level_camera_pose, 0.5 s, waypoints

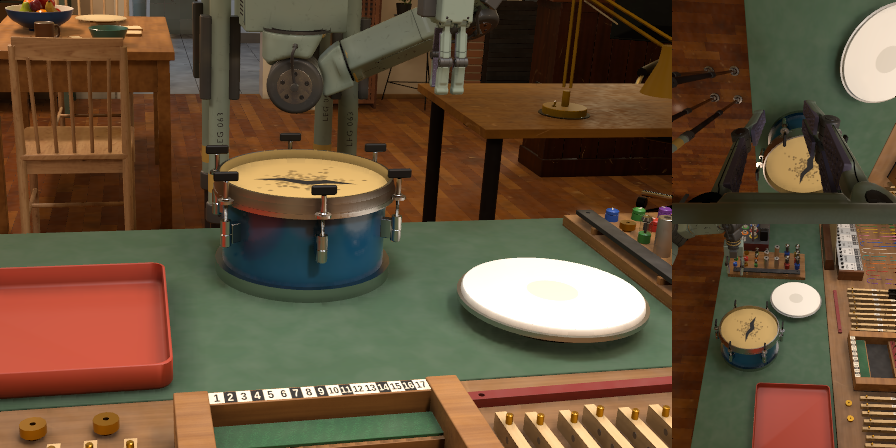R 183 270 1491, 0 100 0, 24 0 -97, 48. Base. Camera 554, 1 33 94, 100 -4 0
R546568623500600500524500403048 B500500500

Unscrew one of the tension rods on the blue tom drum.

R545567622500600500520500402048
